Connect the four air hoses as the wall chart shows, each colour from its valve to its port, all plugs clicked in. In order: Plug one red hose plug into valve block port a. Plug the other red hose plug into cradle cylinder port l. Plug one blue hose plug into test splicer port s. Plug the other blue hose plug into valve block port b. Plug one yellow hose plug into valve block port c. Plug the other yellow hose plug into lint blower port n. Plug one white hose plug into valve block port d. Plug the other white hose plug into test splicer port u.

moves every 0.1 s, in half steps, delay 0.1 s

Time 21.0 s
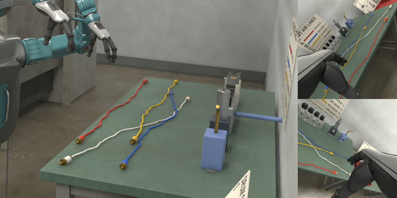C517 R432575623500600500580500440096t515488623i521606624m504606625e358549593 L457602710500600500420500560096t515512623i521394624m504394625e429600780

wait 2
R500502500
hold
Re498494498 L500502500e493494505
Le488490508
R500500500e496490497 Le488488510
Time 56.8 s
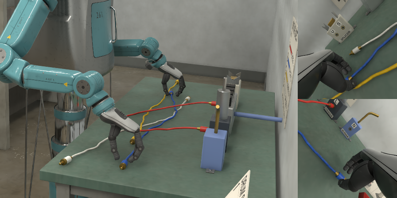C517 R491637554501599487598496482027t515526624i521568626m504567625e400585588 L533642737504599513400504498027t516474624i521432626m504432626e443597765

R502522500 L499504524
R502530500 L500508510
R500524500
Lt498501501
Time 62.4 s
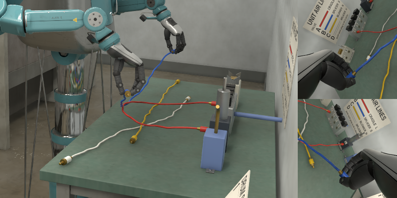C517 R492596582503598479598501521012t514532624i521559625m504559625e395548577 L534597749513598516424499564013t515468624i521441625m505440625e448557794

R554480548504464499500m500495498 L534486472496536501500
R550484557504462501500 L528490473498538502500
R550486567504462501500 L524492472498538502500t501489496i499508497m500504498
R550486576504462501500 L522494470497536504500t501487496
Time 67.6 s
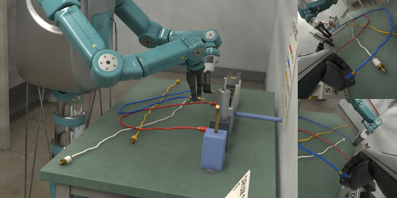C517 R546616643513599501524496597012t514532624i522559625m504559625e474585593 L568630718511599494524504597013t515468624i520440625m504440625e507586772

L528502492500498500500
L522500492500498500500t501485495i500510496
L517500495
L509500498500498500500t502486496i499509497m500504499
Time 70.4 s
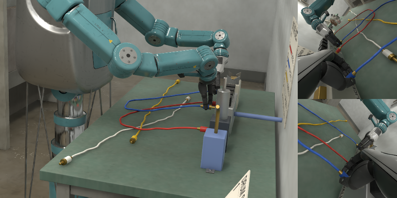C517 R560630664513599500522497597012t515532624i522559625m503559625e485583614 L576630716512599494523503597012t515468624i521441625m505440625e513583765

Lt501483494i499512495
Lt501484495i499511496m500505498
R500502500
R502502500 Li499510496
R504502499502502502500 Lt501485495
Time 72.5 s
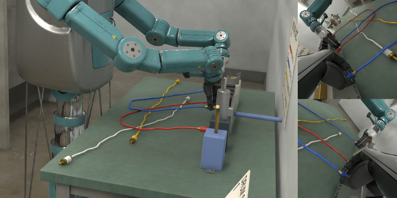C517 R564630662511599501523497597011t515533624i522558625m504559625e489578617 L577630716511599494523504597011t515467624i523442625m505440625e515582763

L515500499
hold
hold
R516502491 L519500498
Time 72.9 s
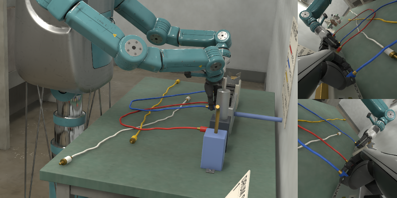C517 R565630662511599501523497597011t515533624i523558625m503559625e490577618 L578630716511599494523504597011t516467624i523441625m505440625e516581762

R522502490 L524500495
R527502487e516476503 L528500493500498498500
R528500485t503534484e516476499 L530500494t503466484i496522490m500512495
R526502485
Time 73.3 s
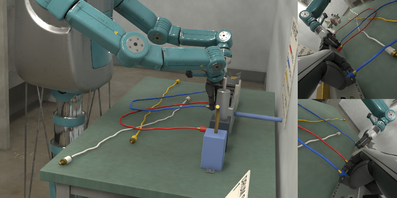C517 R566630662511599501522497597011t517533624i523559625m503559625e492575619 L580630715511599494523503597011t517466624i524441625m505440625e517580761

hold
hold
R509502494t502526489i497483493m501491496 L508502500t501474489i496518493m500509496
R498502500t500509497i499494498m500497499 L498502502t500491497i498506498m500503499
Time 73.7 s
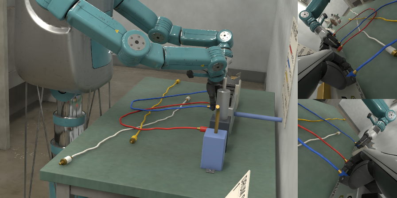C517 R566630662511599501522497597011t517533624i523559625m504559625e493574619 L580630715511599494523503597011t518466624i524441626m505440625e518580760

R496500501t500499500i500501500m500501500 L496500501t500501500i501500500m500499500
R496496499t500499500i501501500 L496496501t501501500i501499500m500499500
R492488500t501498500i501502500m500502500 L493488503t501501500i501498500m500498500
R487478503t501498500i500502500m500502500 L487478503t501501500i500498500m500498500
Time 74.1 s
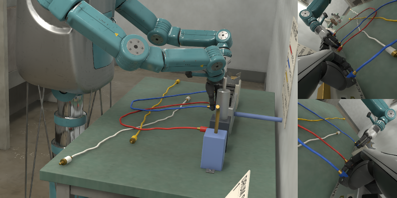C517 R566629662512599500523497597015t516531624i523561626m504561626e491577616 L579629715512599494522503597015t517469624i524439626m505438625e516581763

R483474503t500495500i500506500m500506500 L483474503t500505500i500494500m500495500
R485476503t499495500i499506500m500506500 L485476503t499506500i499494500m500495500
R491486502i499505500 L491486502t498505500i498495500m499496500
hold
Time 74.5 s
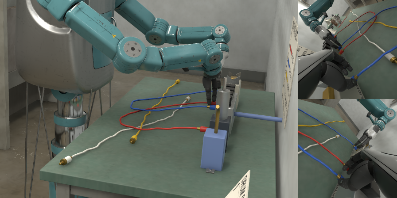C517 R563624663512599500523497597025t516526624i523566626m504566625e489578612 L576624716512599494522503597025t517473624i523433626m505433625e514582766

Rt499500500i499501500 L500500500i498500500
Lt499500500
hold
R500492500e500492502 L500492500e500492498
R500478500e496480507 L500478500e498478498
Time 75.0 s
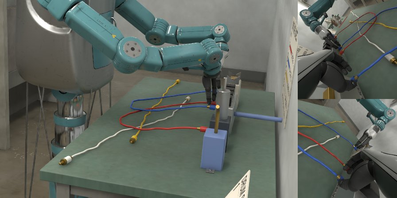C517 R562624663511599500523497597027t515526624i521568626m504567625e489578612 L576624716512599494522503597027t516474624i521432626m504432625e514582767

R500464500e496466511 L500464500e497464495
R498454500e496458511 L500454500e497456493
R500446500e496454509 L500446500e499452496
R500450500e496454509 L500450500e499454496
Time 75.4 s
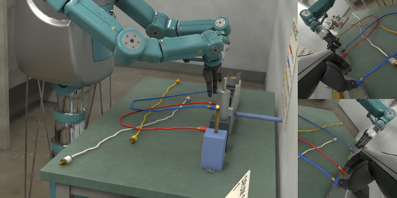C517 R562615663512599500523497597027t515526624i521568626m504567625e488572614 L576615716512599494522503597027t515474624i521433626m504432625e513575766

R500458500e496456509 L500458500e497456495
R500460500e496456507 L500460500e497458495
R500460500e498456508 L500460500e499458496
R500458500e496458507 L500460500e499458496
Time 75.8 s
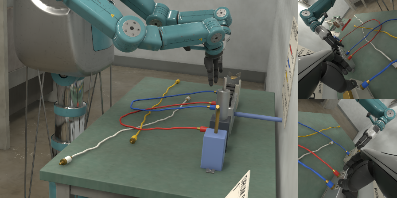C517 R562605663511599501523497597027t515526624i521568626m504567625e488562616 L576606716512599494522503597027t515474624i521433626m504432625e513566765

R500460500e496458507 L500460500e499458496
R500462500e498458508 L500462500e499458496
R500462500e498458508 L500462500e499458496
R500462500e498458508 L500460500e499458496
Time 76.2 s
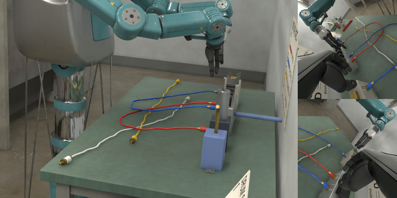C517 R562597663511599501523497597027t515526624i521568626m504567625e487553617 L576597716512599494522503597027t515474624i521433626m504432625e513557764

R500462500e498458510 L500460500e499458496
R500466500e498458510 L500466500e497460493
R500476502e498464512 L500478500e498466491
Re498482508
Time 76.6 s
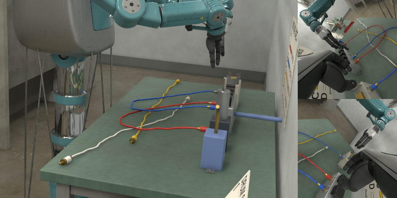C517 R562589663511599501523497597027t515526624i521568626m504567625e487544619 L576590716512599494522503597027t515474624i521433626m504432625e512548763

hold
hold
hold
R500498498
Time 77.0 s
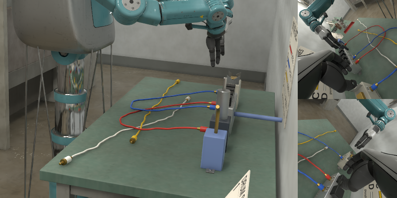C517 R562589663511599500523497597027t515526624i521568626m504567625e486542620 L576589716512599494522503597027t515474624i521433626m504432625e512546762

R496500499 L496498501500498500500
R475500503500508500500 L476500509500492500500
R451504502500516500500 L455504521500486500500
R428512485500520500500 L442510543500482500500
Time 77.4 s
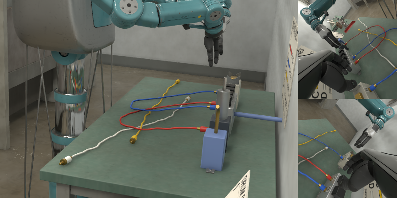C517 R559589663512599500527497596027t515526624i521568626m504567625e484545619 L573590717512599495519503598027t515474624i521433626m504432625e510547764

R421518467500524500500e421564439 L441516559500478500500
R437520460500530500500e429544438 L460518555500472500500
R459518461500534500500 L480518547500468500500
R470518457502536500500 L492520547498466502500
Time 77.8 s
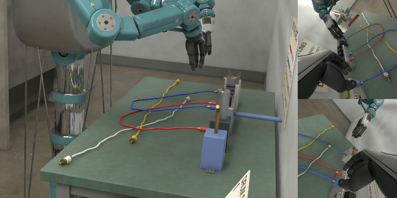C517 R545593657512599497546497589027t515526624i521568626m504567625e469557607 L563593728513599497500503600027t515474624i521433626m504432625e496554778

R470522447502538500500 L495524556498466502500
R467526434500538500500 L497526567500464500500
R463530423498538502500 L497528573502464500500
R462532419498536502500 L498530577500466500500
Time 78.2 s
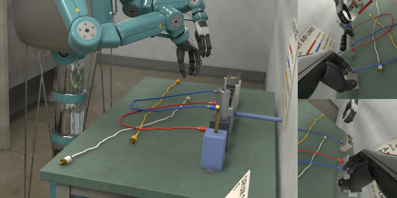C517 R538598644511599495568496573027t515526624i521568626m504567625e456563600 L562598741513599500474504597027t515474624i521433626m504432625e486556785

R464534419500536500500 L500532580500466500500
R463534421500538500500 L500532580500464500500
R461532421500538500500 L498532577500464500500
R462532419498538500500 L498532577502464500500
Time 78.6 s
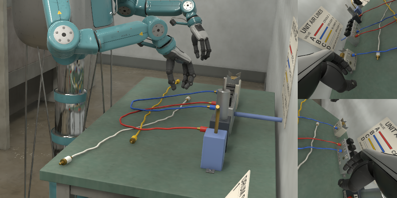C517 R530605627509599492586497551027t515526624i521568626m504567625e441566594 L562604758512599502450504587027t515474624i521433626m504432625e477556790

R464532419498538500500 L500532578502464500500
R464532425500538500500 L499532573500466500500
R465530434500538500500 L497530567500466498500e474512497
R468528447498538500500 L493526554500464498500
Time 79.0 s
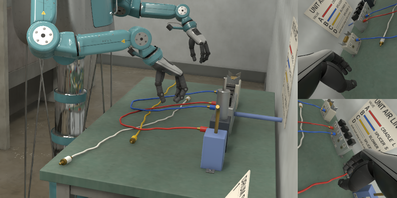C517 R522611610506599490597496526027t515526624i521568626m504567625e427567592 L561611774511599505430504571027t515474624i521433626m504432625e471556793

R468528457498538500500 L490526547502464500500
R459538459498534500500 L482538549502468500500
R447550461498530502500 L468550555500472500500
R438560473500530502500 L453560548500472500500
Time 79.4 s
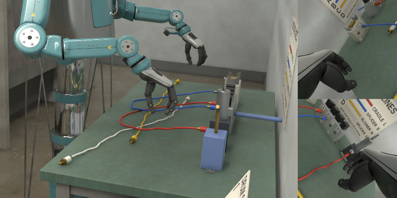C517 R514619600504599488600496500027t515526624i521568626m504567625e417569596 L558618785509599508415504552027t515474624i521433626m504432625e465559791

R436562485500528500500 L447562538502474500500
R445552497498524500500 L454552525502478500500
R462538505498516500500 L464536515500484500500
R481520504500508500500 L482518507500492500500
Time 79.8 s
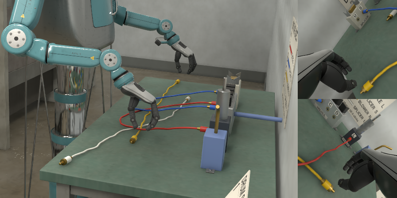C517 R502630598501599488598496481027t515526624i521568626m504567625e406571605 L548630792508599510407504536027t515474624i521433626m504432625e456562788

hold
hold
hold
R494510511 L488514498
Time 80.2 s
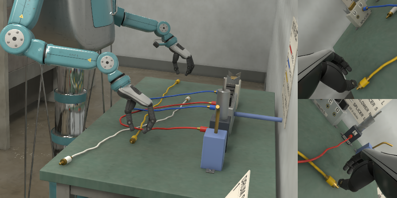C517 R500632598501599488598497479027t515526624i521568626m504567625e404571608 L547631793507599510406504534027t515474624i521433626m504432625e454563788

R486524520498500500500 L478526496
R481534521 L475536495500502500500
R485538515 L480540496
R492536509500500502500 L488538498
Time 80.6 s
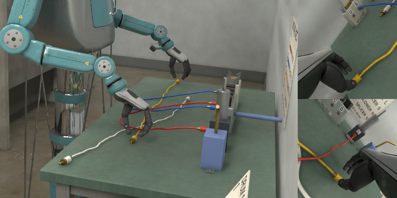C517 R497637601501599487598496479027t515526624i521568626m504567625e403571611 L543637792508599510406504535027t515474624i521433626m504432625e452564787

R497530504 L496528497
R500516502 L500516498
L500506500
R500506500
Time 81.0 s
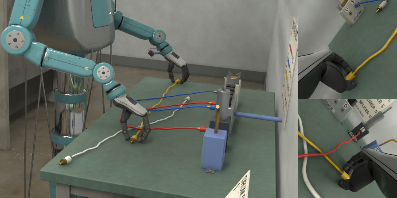C517 R497641602500599487598497479027t515526624i521568626m504567625e404572613 L542642792508599510406504535027t515474624i521433626m504432625e453564785

hold
Rt500502501i500496500m500497500 Lt500498500i500505499m500503500
R500504500t500504500i500494500m500495500 Lt500496500i500507499m500505500
Rm500495500 L500504500i500506500m500505500
Rt501506500i500494500m500495500 Lt500496500i500504500m500505500
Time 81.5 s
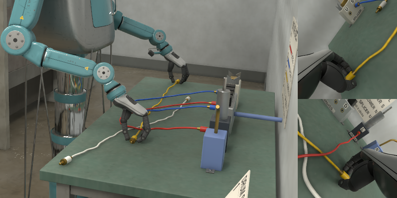C517 R497641602500599487598497479024t514526625i521565626m504565625e404572613 L542642792507599510406503535023t515473624i521436625m504434625e453564785

Rm500496500 Lt500495500i500503500m500505500
Lt500495500
Rt501503499i500498499 Lt500495500m500502500
R498500498t501510497i499493498m500497499 L500500498t500494498i500503499m500502499
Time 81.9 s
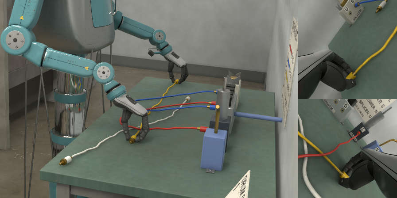C517 R497641602500599487598497479016t514529625i521560626m504560626e404572613 L542641792507599510406503535016t515471625i521440625m504440626e453564785

R491482496498500502500t502517495i499489496m501495498 L491482494504498503500t502483494i499510496m500505497
R478458496497500505500t502520494i499487496m501494497 L480458488507496504500t503475491i499516494m500509496
R461434492494502509500t502516495i500489496 L463434482511494506500t502480493i499513495m500507497e441500490
R447420487493502513500t501513496i500491497m500496498 L447420479513492509500t501485495i500511496m501506498e432500484
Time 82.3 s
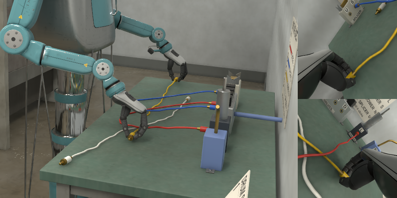C517 R494637602498599486598499479012t515532624i521559625m504559625e401571612 L540637791506599513406501534012t515468624i521441625m504441625e449564785

R432422484494502519500 L433422476513490515500t502483494i499512495
R420432480497502524500t501514496i499490496 L422432474514492519500t502481494i499513495m501506497
R409448477500500529500 L412448472514494523500t502480493m500507497
R405462474502500531500 L410462469513498527500t501480493
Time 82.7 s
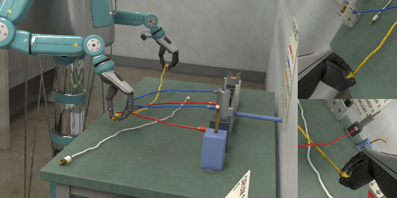C517 R480621599486597482597510477012t515531624i522559626m504559625e391566608 L526622786495597522405489528012t516468624i521441625m505442625e435563782

R426466473502498531500i499491497 L428466461511502527500t501481493m500506497
R459462471503494525500 L456464454508506522500
R499462475503484507500 L495464454499516506500t501482494i500512495
R530462482502474488500 L527462459492526490500
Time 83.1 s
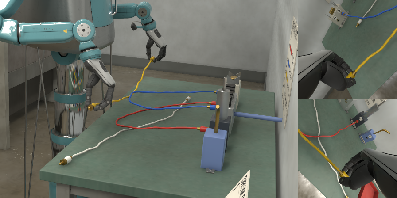C517 R464613593468593483594529480012t515531624i521559625m504559625e385559599 L510613778479593530408471527012t515468624i520441625m504442625e428561781

R558460487502470478500t501511497i499492497 L552460457487530483500t501485495i500510496m500505498
R576456487501470476500t500508498i499493498m500497499 L570456455486530481500t500488497i499508498m500504499
R589456486501470476500 L582456449486530479500e558510514
R591456484503470476500 L579456443486532479500t501485495i499510496e562510509
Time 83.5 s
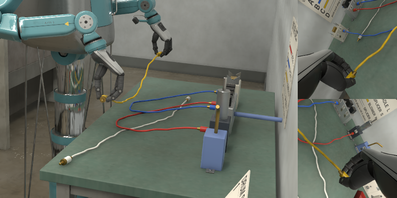C517 R475604590483596479599517500013t515531624i521559625m504559625e389556590 L520605769495596526413483546012t515469624i521441625m504441625e434561785

R583460484505470476500 L567460430488532481500t501488496i500509496e559510502
R571466484504470480500t501510497i500493497 L555466421489530485500
R556476487502466488500t501511497i500492497e539478457 L540474416491532492500t500490497i500507497m500503498
R546482487503462496500e540472453 L526482413494536499500t501485496i499509497m500504498
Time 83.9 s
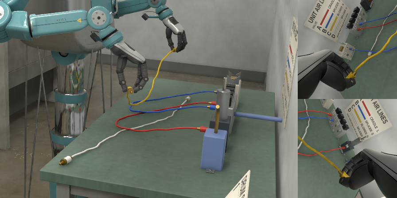C517 R494596587503598480598501522013t515531624i521559626m504559625e398553580 L536596754513598516425499566013t515469624i521442625m504441625e447563786

R533486486504462501500t501510497i500493498 L513486405496538501500t501481494i499512496m501506497
R528490485504464501500t501512496i499492497m500496498 L503490395498536502500t502477492i499514495m501507497
R524492484504466501500t501513496i499491497 L501492388498536502500i500515494e561516461
R524492484504466501500 L499492385497536504500e563518452
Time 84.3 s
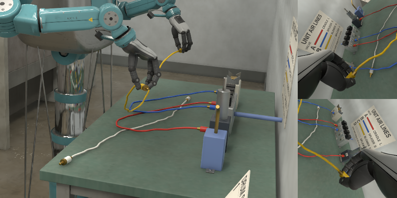C517 R502593584509598484588500547013t515531624i522559625m504559625e407547571 L539593734516598510445501583012t515468624i521441625m504441625e461565784

R526492485504466503500t501515495i499490496 L501492388497534504500t502479493e564514448
R526492485502466502500t501516495i499489496m500496498 L501492388497534504500t502480493i498513495e563510443
R525492487502464500500 L501492388497534504500t502481494e562506435
R523492486504464501500t502516495m500495498 L499492387497536504500t501482494i498511496m500506498e561502431
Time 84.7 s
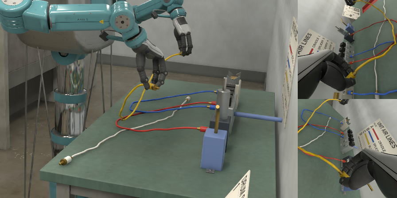C517 R507591581511599488574500568012t514531624i521558625m504559625e415544566 L539592709516599505468500595012t515469624i522442625m505441625e474568772

R523492486504466501500t502517494i500488495 L499492387498536502500e558498428
R526494485504466503500 L501492388498534502500t501483495i500511496e556492424
R526494485502466502500 L500492390497534504500t502484495e553486421
R525492487502464502500 L501490394495536503500e559476430
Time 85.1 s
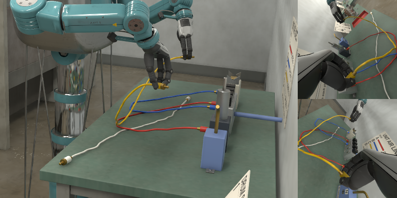C517 R513590578513599494554498584012t514532624i521558625m504559625e426544566 L539590685515599500493501600012t515469624i521442625m505441625e487567757

R523492488504462501500t502519494i499487495m501494498 L504490411495538503500t502485496i499510497m500505498e561466449
R523492488504464501500t502520494 L509492428498536502500e563458460
R535490487502476502500 L521490429498524502500e563448460
R548486485500490502500 L532488425498510502500t501486496i500509496e557446450
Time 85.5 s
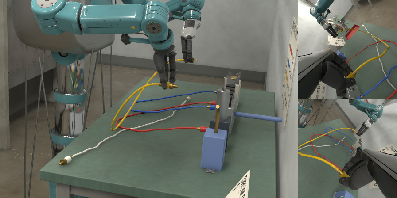C517 R518588575513599500529496596012t514532624i521558625m504559625e440543568 L540589665512599495520502598012t515469624i521442625m504442625e500561744

R550486484t502518494i499488495 L541486441t501488497i500508497m500504499
R544488486t501514496i499490497m500495498 L540486465t501489497i500507497
R526492493t501510497i500493497m500497498 L525490487m500503499
R511496498498500500500i500493498m500497499 Lt501489497
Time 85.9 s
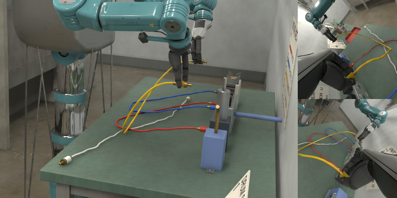C517 R528586572512599501525496597012t514532624i521558625m504559625e453539570 L548586653511599494524503597013t515469625i521442625m504441625e509551734

Rt501509498 Lt501493498i500505499m500502499
Rt501510497
Rt501511497i499492497
Rt501511497
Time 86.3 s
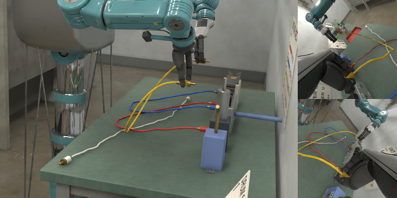C517 R529585572512599500525497597013t514531624i521558625m504559625e455539571 L549586653511599494524504597013t515469624i521441626m504441625e510550734

Rt501510497i499493497
R498502502i500493498 L500502500
R498508500e500512502 L500508500e502506500
R500520500e502526502 L500520500e504518501
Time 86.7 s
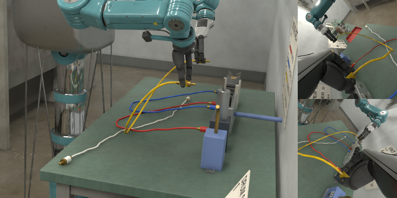C517 R529585572512599500525497597013t514531624i521558625m504559625e455539571 L549586653511599494524504597013t515470624i521441626m504441625e510551734

R502532500e504538503 L500532500e504532501
R502542500e502546502 L500540500e502542500
R500550500e501550504 L500550500e500546500
R498550500e501550504 L500550500e500544500
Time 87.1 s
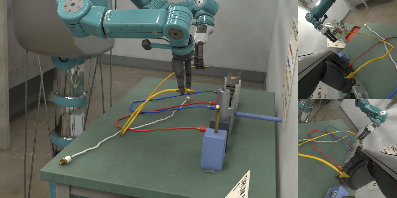C517 R529592572512599500525497597013t514531624i522558625m504559625e455546572 L549592653511599494524504597013t515470624i521441626m504441625e510557734

R500544500e502546502 L500544500e502542500
R500540500e502544500 L500540500e504542501
R500538500e500544498 L500540500e504542501
R500540500e500544498 L500540500e504542499
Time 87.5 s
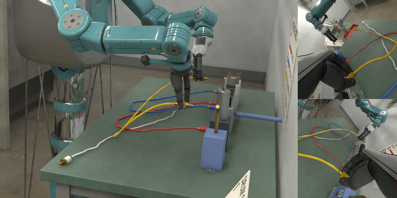C517 R529602572512599500525497597013t514531624i522558625m504559625e455556572 L549602653511599494524504597013t515470624i521441626m504441625e510566734

R500540500e500544498 L500538500e504542499
R500542500e500544498 L500540500e504542501
R500538500e500544498 L500540500e506542501
R500538500e500544498 L500540500e506542501
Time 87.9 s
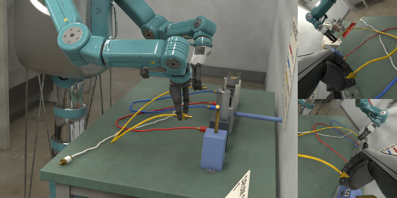C517 R529611572512599500525497597013t514531624i522558625m504559625e455566572 L549611653511599494524504597013t515470624i521441626m504441625e511575735

R500538500e501544496 L500536500e506542499
R500542500t502510498e500544498 L500540500e506544501
R500540500e500544498 L500540500e506544501
R500538500i499494498e500544498 L500540500e506542501
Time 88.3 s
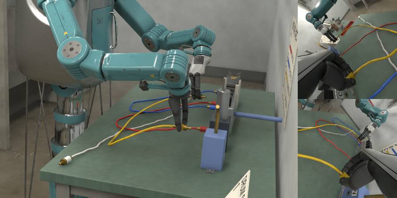C517 R529619572512599500525497597013t514531624i522558625m504560625e455575572 L549619653511599494524504597013t515470624i521441626m504441625e512584735

R500538500e501544496 L500538500e506542501
R498538500t502509498i499495498e499544496 L500538500e508544502
R498534500t502508498m500497499e499546496 L500534500e509542504
R500524500e499540494 L500524500e512538502
